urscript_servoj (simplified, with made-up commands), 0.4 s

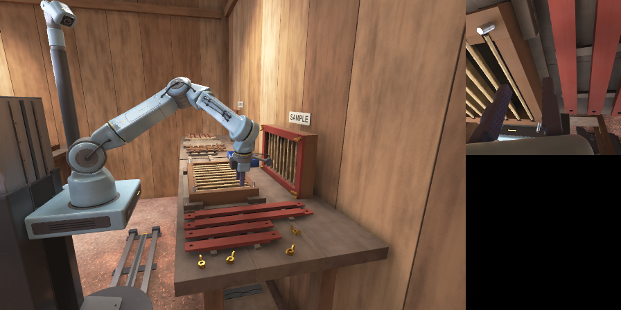R joints -16 55 -58 92 32 83 98, 593 -136 111, 0 15 -99, 1 -99 -15, 41. Torso joints 498. Base. Camera 403 -864 391, 21 95 -23, 98 -21 0
servoj([-0.2835, 0.9567, -1.0110, 1.6044, 0.5614, 1.4558, 1.7058])
rq_move(109)
set_torso([0.498])
set_base([0.000, 0.000, 0.0000])

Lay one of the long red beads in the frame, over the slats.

servoj([-0.2822, 0.9651, -1.0186, 1.5956, 0.5606, 1.4464, 1.7111])
